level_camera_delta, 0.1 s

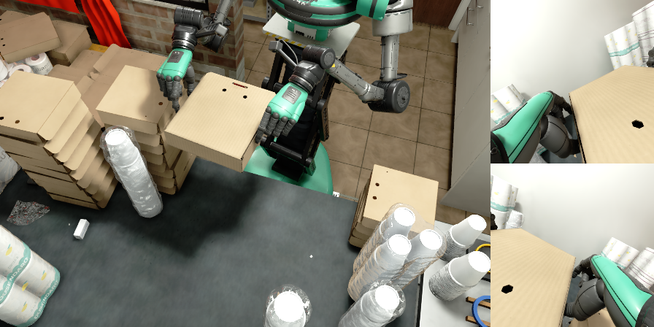R -172 745 685, 6 89 -45, -39 -39 -83, 33, tips 15 14 124, 15 80 125, 6 43 74, -10 40 66, -21 38 59. L 33 747 589, -39 89 -24, 39 39 83, 33, tips 15 -14 124, 15 -80 126, 6 -43 74, -10 -40 66, -21 -39 60. Base. Camera 1192, -1 83 55, 100 2 0

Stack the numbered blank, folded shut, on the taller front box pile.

R500500500500500500499t504500500i500500501m500500499r500501499l500500500 L499500501500500500499t502499501i500500500m499500500r500500500l500500500 B495498488
